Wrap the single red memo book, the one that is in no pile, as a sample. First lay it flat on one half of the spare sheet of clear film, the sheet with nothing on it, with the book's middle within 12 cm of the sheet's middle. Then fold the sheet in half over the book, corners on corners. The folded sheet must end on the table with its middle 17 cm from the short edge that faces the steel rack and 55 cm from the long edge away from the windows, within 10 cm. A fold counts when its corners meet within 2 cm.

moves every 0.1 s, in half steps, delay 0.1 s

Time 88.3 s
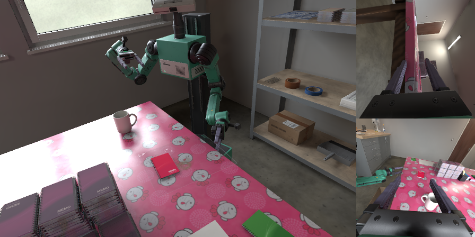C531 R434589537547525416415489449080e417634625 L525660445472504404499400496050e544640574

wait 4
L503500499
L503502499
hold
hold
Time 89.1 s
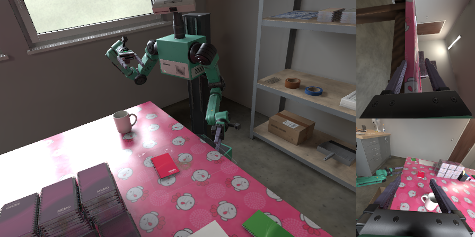C531 R434589537547525416415489449080e417634625 L525661445472504404499400496050e544640573

L502498501500500500460
L502498501500500500460
L500498500500500500460
L500498500500500500477
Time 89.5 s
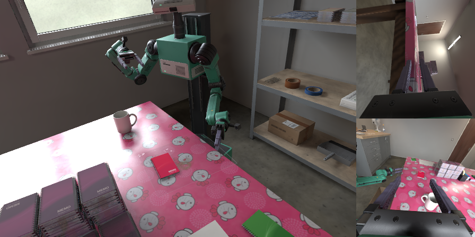C531 R434589537547525416415489449080e417634625 L525661445472504404499400496010e544641573

hold
hold
hold
hold
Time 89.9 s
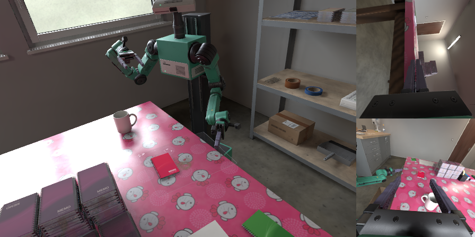C531 R434589538547525416415489449080e417634625 L525660445472504404499400497002e544640573

L502502501
L502498501
L500492500501500498500
L494478499505500491500
L489462496507500483500
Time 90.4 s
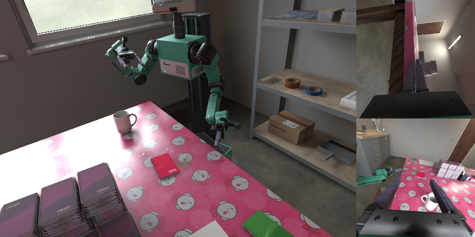C531 R434589537547525416415489449080e417634625 L525658445472509404494400493002e545640574

L477444489512502472500
L466438482515502462500e528504472
L462444482520500454500e529510450
L456448481522500450500e533514417
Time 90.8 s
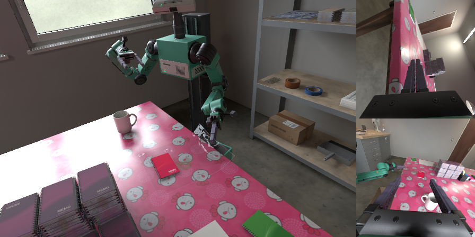C531 R434589538547525416415489449080e417634625 L518647442476525406470406483002e550641568

L452452479525500450500e526516385
L449458477524500451500e508514361
L443468475523500453500e483506348
L437474472522500455500e457494349
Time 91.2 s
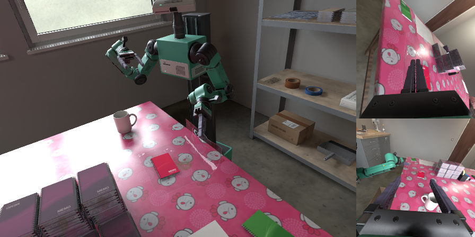C531 R434589537547525416415489449080e417634625 L506638436489547412439428468002e552644540

L432480469520500463500
L427488466515500471500
L424498464508500482500
L419510464505500491500
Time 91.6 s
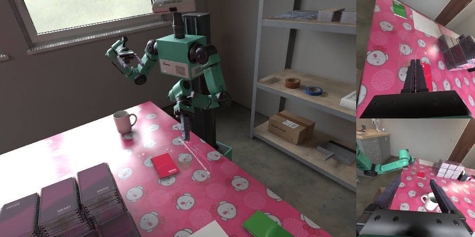C531 R434589537547526416415489449080e417634625 L490636428502558418424448461002e538639516

L418522466
L420532467500502500500
L428538469
L435540473
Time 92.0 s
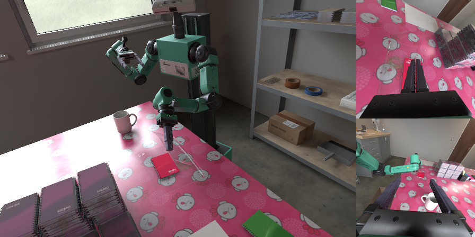C531 R434589537547525416415489449080e417634625 L474642420505559419423450460002e525636509

L443538478
L452534483
L461530487
L471524490
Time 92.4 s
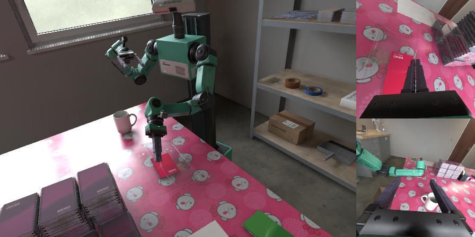C531 R434589537547525416415489449080e417634625 L464649415504558419423450460002e517633508

L480516495
L488510497
hold
L499500502
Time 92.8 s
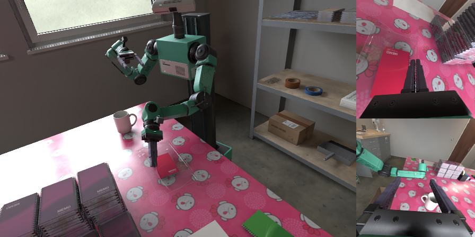C531 R434589537547525416415489449080e417634625 L460652414503558419423449461002e514633508

hold
hold
hold
hold
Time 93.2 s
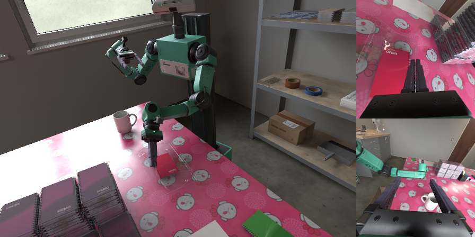C531 R434589537547525416415489449080e417634625 L460652414503559419423449461002e514633508

hold
L502498501500500500538
hold
hold
hold
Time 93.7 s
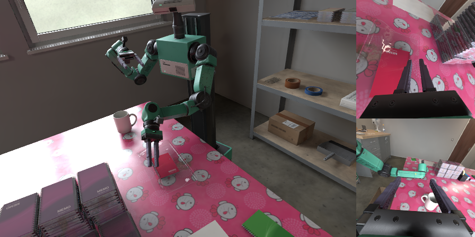C531 R434589537547525416415489449080e417634625 L460652414503559419423449461039e514633508

hold
L502490501
L502480501
L505462503
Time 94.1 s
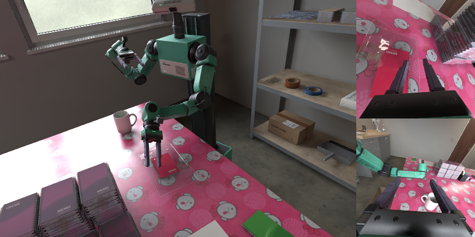C531 R434589537547525416415489449080e417634625 L460651414503559419423449461040e514632507

L512442507
L530432513499500502500
L551430521498500503500
L571436526498500508500
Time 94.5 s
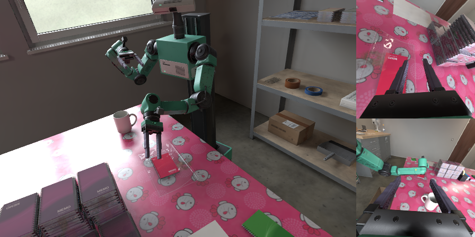C531 R434589537547525416415489449080e417634625 L466637417502558419424448461040e518632506

L589446527494498515500e561526522
L596460526491498520500
L597468525489498523500
L579476519491498520500
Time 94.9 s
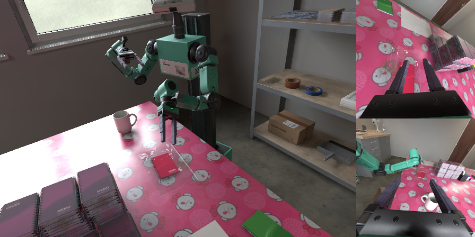C531 R434589537547525416415489449080e417634625 L483628422495553416431437464040e534638513

L556482512493500512500
L531490507496500507500
hold
hold
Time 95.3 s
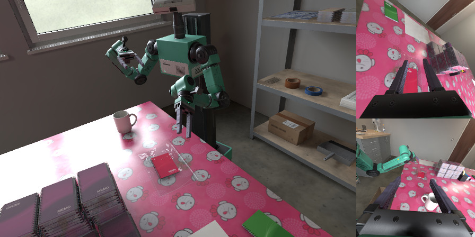C531 R434589537547525416415489449080e417634625 L493625424490549413437430467040e540640518

hold
hold
hold
hold
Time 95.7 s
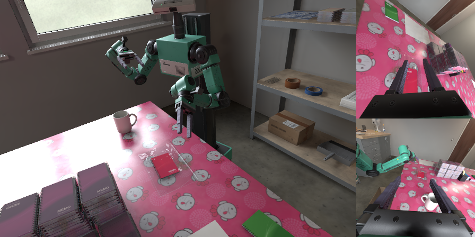C531 R434589537547525416415489449080e417634625 L493625424491549413437430467040e540640517

hold
hold
hold
hold
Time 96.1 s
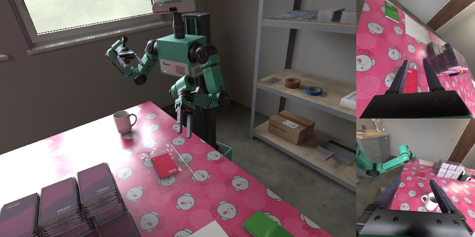C531 R434589537547525416415489449080e417634625 L493625424491549413437430467040e540640517

hold
hold
hold
hold
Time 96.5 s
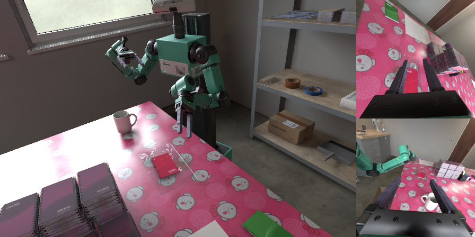C531 R434589537547525416415489449080e417634625 L493625424491549413437430467040e540640517

done
